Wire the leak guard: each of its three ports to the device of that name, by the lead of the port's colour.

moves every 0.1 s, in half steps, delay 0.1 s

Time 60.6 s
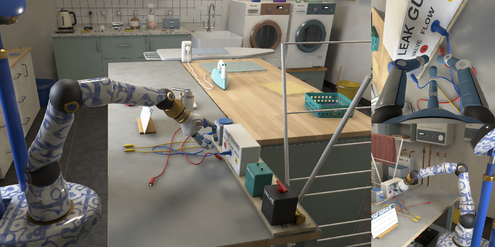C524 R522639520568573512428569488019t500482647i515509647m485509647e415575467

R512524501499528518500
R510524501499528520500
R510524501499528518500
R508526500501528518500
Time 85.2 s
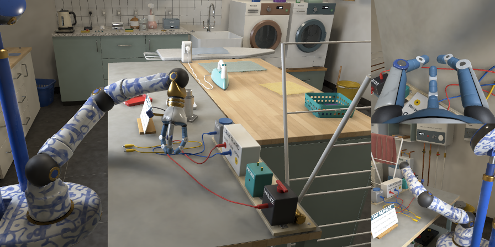C524 R483633498488587453524549584020t500482646i515509647m485509647e417608548

R457512562498552504500e506518506
R457514562498552506500e496490496
R457514560496552508500e481442473
R457514560496552506500e475406445
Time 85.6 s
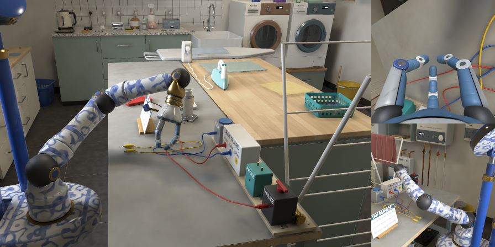C524 R475635510472586457548551571020t500482646i515509647m485509647e417609549

R457516560496550506500e482396419
R455516560496550506500e497408406
R455518556498550508500e506432416
R453522552498550508500e507462446
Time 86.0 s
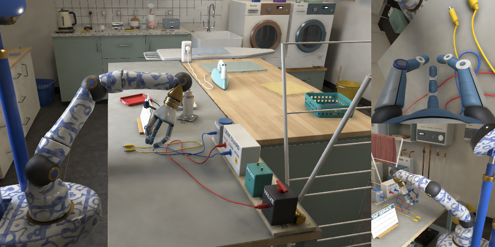C524 R464639524452582469569557544020t500482646i515509647m485509647e414587531

R462524540498544506500
R473524523500534506500e496504506
R485518509502520504500e497508512
hold
